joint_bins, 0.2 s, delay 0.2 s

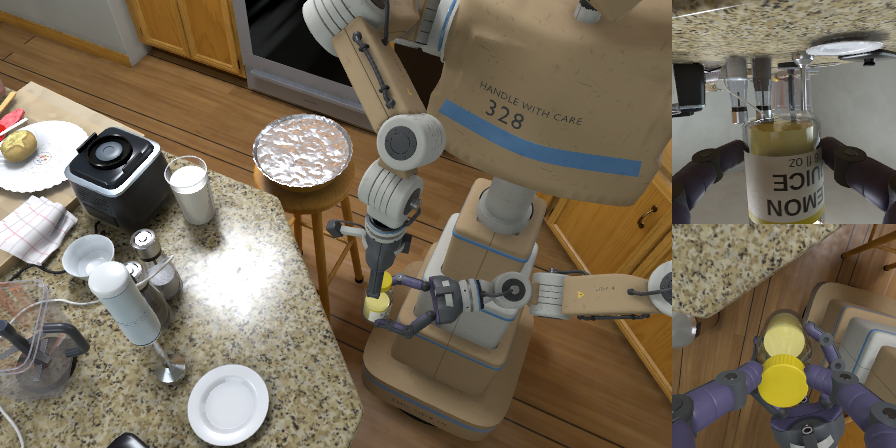R joints 125 7 -129 88 -57 35 -22, 430 -153 238, 0 0 -100, -98 -21 0, 25, tips 0 -21 145, 0 20 145. L joints 58 7 -114 81 30 -15 -25, 425 -144 132, 49 -86 -18, 87 49 -1, 46, tips 0 30 145, 0 -32 146. Torso joints 656. Camera 865 -18 1024, -52 -26 -81, -45 90 0

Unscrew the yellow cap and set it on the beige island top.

126 128 130 126 125 127 46 19 128 128 128 128 128 128 127 128 128 127 128 129 128 63 128 128 128 128 128 128 129
